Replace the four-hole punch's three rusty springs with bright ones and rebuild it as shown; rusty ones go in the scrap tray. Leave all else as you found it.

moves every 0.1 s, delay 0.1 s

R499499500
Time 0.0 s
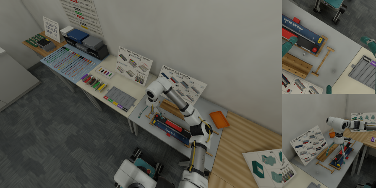C558 R519706337500600500415500553175t500404700i583548700m417548700e587670292

B505500500
B517500500
R499500501 B529500500
B532499500
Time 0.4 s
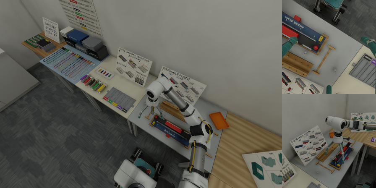C558 R520706338500600500415500553175t500404700i583548700m417548700e587670291

B523499500
hold
hold
hold
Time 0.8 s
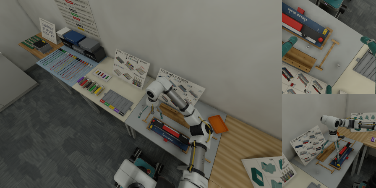C558 R519706337500600500416500553175t500404700i583548700m417548700e586670291

hold
hold
hold
R500501498500498500500t500501500i499499500m501499500
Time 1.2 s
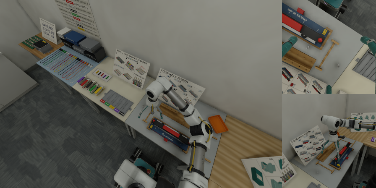C558 R519706337500600500415500553175t500404700i583548700m417548700e587670292

R503503496500495500500t500507500i494497500m506497500e509496496
R506507493500491500500t500512500i490494500m510494500e516492493
R510510490500488500500t500511500i490495500m510495500e521488490
R512515488500484500500t500511500i491495500m509495500e525489487
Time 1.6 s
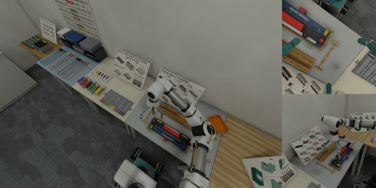C558 R521708336500600500412500548160t500414700i575543700m425543700e589669291

R513518487500482500500t500511500i491495500m509495500e525490486
R512522487500480500500t500511500i491494500m509494500e524491486
R511523488500480500500t500511500i491494500m509494500e522492486
R509524491500481500500t500511500i491494500m509494500e518492488
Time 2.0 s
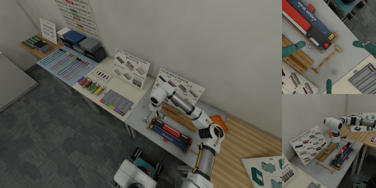C558 R525714332500600500404500528132t500428700i563536700m437536700e597665286

R506522493500483500500t500511500i490495500m510495500e513497491
R503518496500486500500t500511500i490495500m510495500
R501514498500490500500t500511500i490495500m510495500
R499508499500494500500t500511500i490494500m510494500
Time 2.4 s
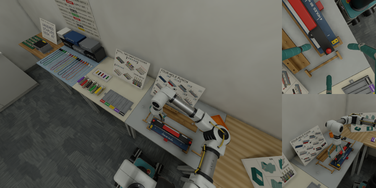C558 R528722329500600500400500509104t500443700i551530700m449530700e602663283

Rt500512500i490494500m510494500
Rt500512500i490494500m510494500
Rt500512500i490494500m510494500
Rt500512500i490494500m510494500
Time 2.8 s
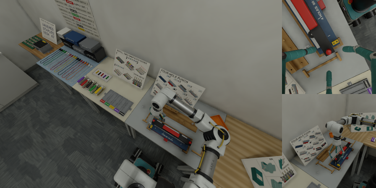C558 R528723329500600500400500506074t500458700i538522700m462522700e602664283

Rt500512500i489494500m511494500
Rt500513500i489494500m511494500
Rt500506500i489494500m511494500
R498499499t500505500i495497500m505497500
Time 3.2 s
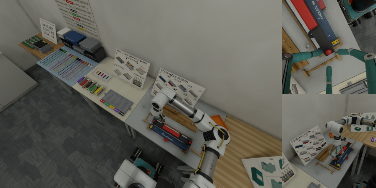C558 R528723329500600500400500506047t500472700i527516700m473516700e602664283

Ri499499499m501499499
R498498499t500509498i493495498m507495498
R498498500t500501500i498499500m502499500
hold
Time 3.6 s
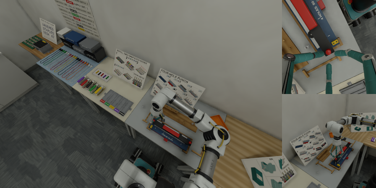C558 R527723329500600500400500506027t500481699i518510699m482510699e602664283

hold
hold
R499505500
R499511500
R500520500
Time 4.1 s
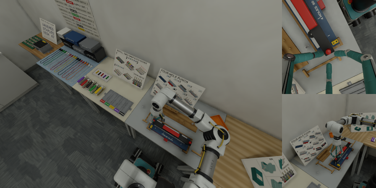C558 R527723329500600500400500506031t500478700i519511700m481511700e602664283

R500526500
R500526499
R499522499
R499513499
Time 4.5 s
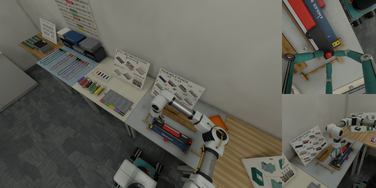C558 R528731329500600500400500506031t500478700i519511700m481511700e602668282

hold
R499502500
hold
hold
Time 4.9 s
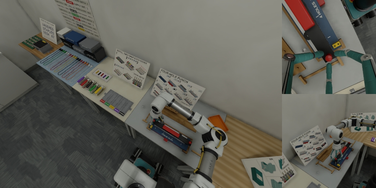C558 R528735329500600500400500506031t500478700i519511700m481511700e602670282

hold
Rt500506500i495497500m505497500
Rt500512500i490494500m510494500
Rt500508500i494496500m506496500
Rt500508498i491494497m509494497
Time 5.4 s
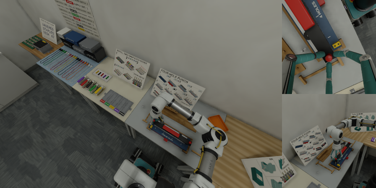C558 R528735329500600500400500506020t500484700i514508700m486508700e602670282

R498498500t500516493i481489491m519489491
Rt500525488i470483484m530482484
Rt500526488i469482483m531482483
Rt500525489i470483484
Rt500524490m531481484
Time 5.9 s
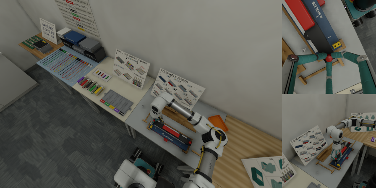C558 R528735329500600500400500506011t500488698i511505698m489507699e602671282

Ri469485485m530481484
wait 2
R498494500
R498492500
R498490500
R498491500
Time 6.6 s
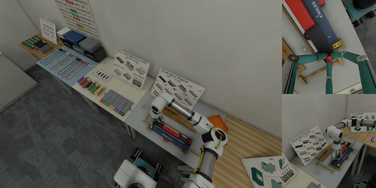C558 R528734329500600500400500506011t500489698i511505698m489507699e602670282

R498492500
R499493499t500522491i469485484m531480483
R499495499
hold
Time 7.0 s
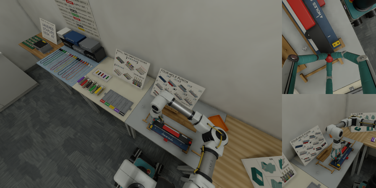C558 R527732330500600500400500506011t500489698i510506698m489507699e602669282

hold
hold
R499493500t500520493i472487487m528482486
R500489502t500518493i474489488m526483487
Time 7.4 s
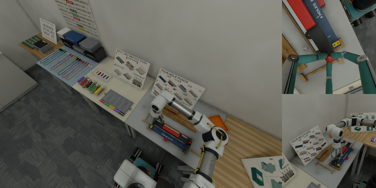C558 R528731329500600500400500506011t500489698i510506698m489507699e602669282

R503492511t500517494i475490489m524484488
R506501521t500516494i477489490m524485488
R510516533t500515495i479488491m525487489
R513528541i482488492m526489489
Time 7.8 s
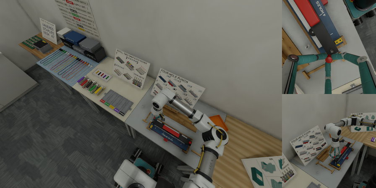C558 R529730334500600500400500506011t500489698i507508698m486505699e602667283

R515538545500499499500t500514495i483488492m526490489
R515544544
R513547540
R511547533m524489489
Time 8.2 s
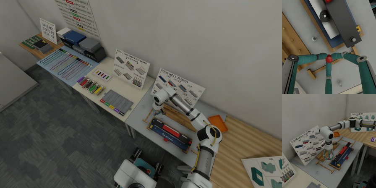C558 R534743348500600499400500505011t500489698i509507698m487506699e597671285

R507541523
R504531513
R501518506
R500508502
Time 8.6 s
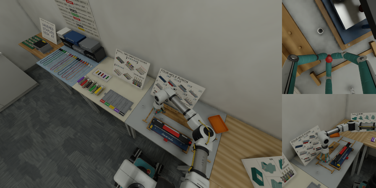C558 R537756356500600499400500505011t500489698i509507698m488506699e592678287

hold
hold
hold
hold
R499502499t499513495i482489492m525490489
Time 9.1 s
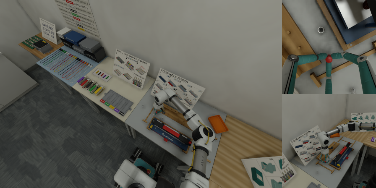C558 R537757356500600500400500505011t500489698i509507698m488506699e592679287

R499504498
R499506498
R499506498
R499506499t499513496i479490491m522487490
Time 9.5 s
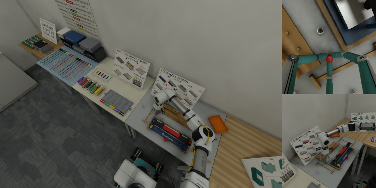C558 R537759356500600500400500505011t500489698i511506698m490508698e592679286

R499506500
R499505500
R499499500t499513496i478492492m522487490
hold
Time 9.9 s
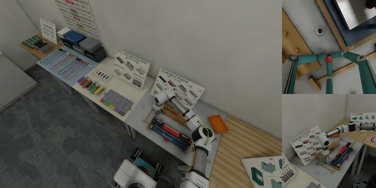C558 R538760356500600500400500505011t500489698i511505698m490507698e592680287

hold
hold
hold
Rt499513495i478492491m522486490
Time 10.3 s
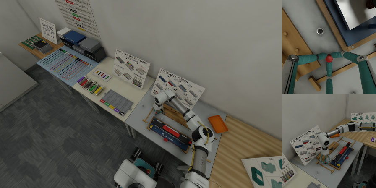C558 R538760356500600500400500505012t500489698i511505698m489507698e592680286

Rt499512496i480493492m520487491
Rt500505498i491497497m509494496
R499500499t500499500i501500500m500501500
Rm500501500
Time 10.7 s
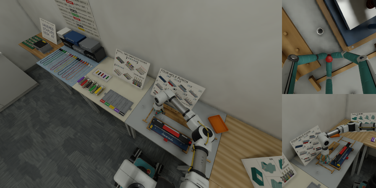C558 R538760356500600500400500505013t500488698i511506698m488507698e592680286

Rt500499500i502500500m500501500
R499498500t500498500i502501500m499501500
R499497500t500496500i504502500m497502500
R499491499t500493500i507504500m493504500
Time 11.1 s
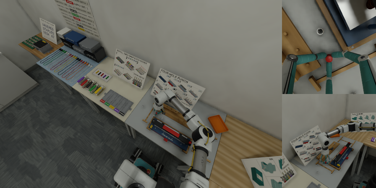C558 R538760356500600500400500505016t500486699i513507698m487508699e593680286

R500485497t500494501i506504501m495503501
R505474491t500496501i503503501
R512465484
R520457475t500499500
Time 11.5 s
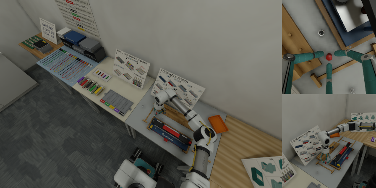C558 R539755354500600500400500505032t500478700i519511699m481512699e594678286

R525454468
R529454462
R531456459
R533459457
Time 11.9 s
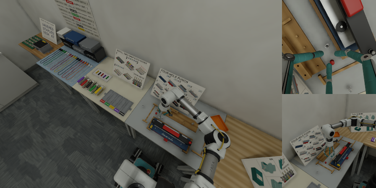C558 R548740344500600501400500505032t500478699i519511699m481512700e606672279

R534461456
R535464454
R536466454
R537468452
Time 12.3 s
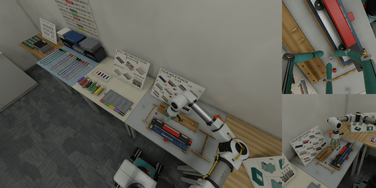C558 R558728331500600501400500505032t500478699i519511699m481512700e619666267

R538471452
R538475450
R539478450
R540485448
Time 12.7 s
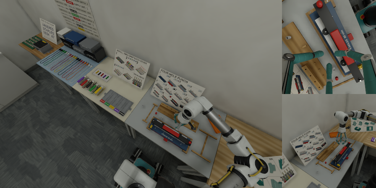C558 R571719315500600501400500505032t500478699i519511699m481512700e630662250

R540492448
R539505450
R536518454
R528532463
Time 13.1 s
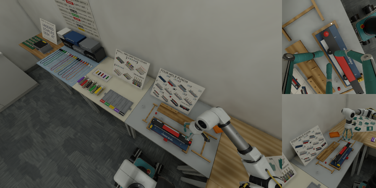C558 R586717296500600501400500505032t500478699i519511699m481512700e637661229

R519543474499500500500
R510543485
R504536493e501510482
R500523497
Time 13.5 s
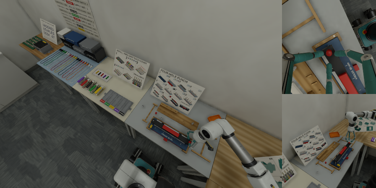C558 R593730288500600500400500505032t500478699i519511699m481512700e639666214

R499511499
hold
R499500500
hold
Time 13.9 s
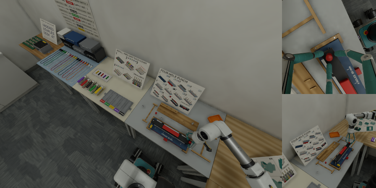C558 R593735288500600500400500505032t500478699i519511699m481512700e639667213

hold
R499499499
hold
hold
R498499499
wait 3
Rt500503500i498498500m502498500
Rt500508500i493496500m507495500
